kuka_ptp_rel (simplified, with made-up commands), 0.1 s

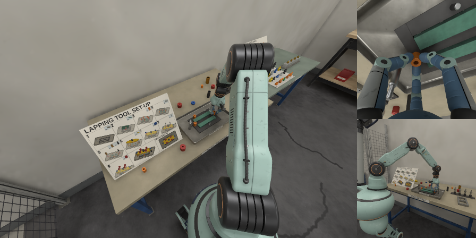R joints 43 42 89 6 44 -81, 396 -387 43, 0 -1 -100, 83 55 -1, 14, tips 0 -15 146, 13 7 146, -13 7 146. Torso joints 287. Base. Camera 35 166 694, 53 -37 -77, -57 -82 0

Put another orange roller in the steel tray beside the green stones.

PTP_REL {A1 -0.01, A2 0.06, A3 -0.05, A4 0.00, A5 -0.02, A6 0.00}
GRIP(0.1)
